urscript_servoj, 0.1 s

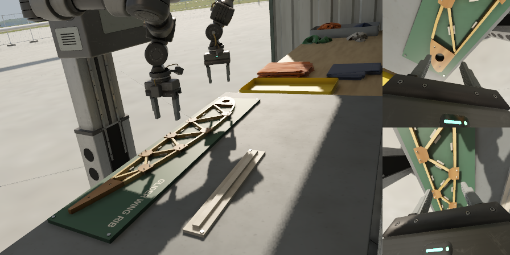R joints 87 -2 -118 127 -69 -19 -58, 300 -59 142, 0 0 -100, 100 8 0, 70. L joints 82 73 -119 143 -67 -30 -90, 244 395 142, 0 0 -100, -90 -44 0, 70. Torso joints 909. Base. Camera 997 -864 498, -56 75 -36, 82 55 -13
servoj([1.5259, -0.0336, -2.0558, 2.2251, -1.2032, -0.3256, -1.0120]) # right
rq_move(93) # right
servoj([1.4253, 1.2748, -2.0813, 2.4951, -1.1737, -0.5323, -1.5692]) # left
rq_move(93) # left
set_torso([0.909])
set_base([0.000, 0.000, 0.0000])

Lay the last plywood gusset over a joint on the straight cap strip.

halt
